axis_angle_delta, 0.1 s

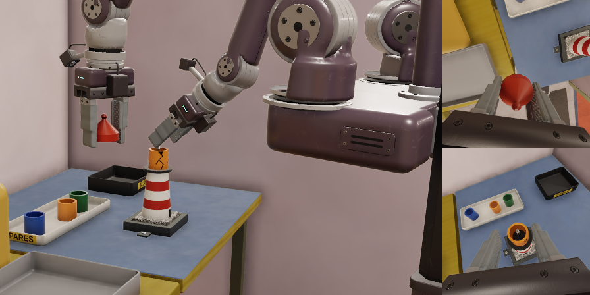R 465 0 200, 73 3 -68, 4 -100 0, 54. L 433 216 234, 1 0 -100, -19 -98 0, 50. Base. Camera -335 1033 467, 53 -82 -21, -84 -55 5

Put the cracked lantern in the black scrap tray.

right position: 1.2 -0.1 -2.3; rotation: 0.53 -0.84 0.06 0.1
left position: 0.0 0.0 0.0; rotation: -0.20 0.98 0.05 0.1; gripper: 4.0
